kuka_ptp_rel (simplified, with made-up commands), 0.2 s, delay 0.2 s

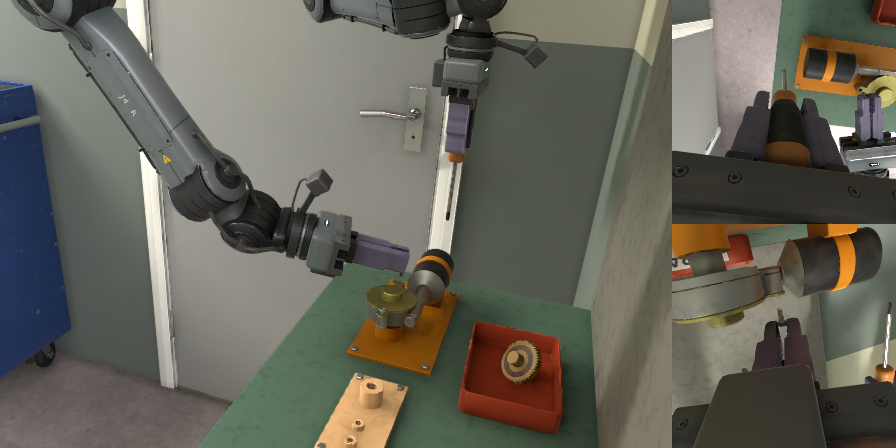R joints -19 -10 -6 55 -16 37 155, 342 -28 104, 93 30 -20, -31 95 0, 8. L joints 7 11 -45 98 66 -104 157, 381 120 239, 0 1 -100, -4 -100 -1, 28. Torso joints 772. Base. Camera 506 -734 461, -31 86 -40, 93 36 5

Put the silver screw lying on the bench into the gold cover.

R: PTP_REL {A1 -0.01, A2 -0.01, A3 0.02, A4 -0.10, A5 -0.05, A6 0.09, A7 -0.06}
R: GRIP(7.1)
L: GRIP(0.0)
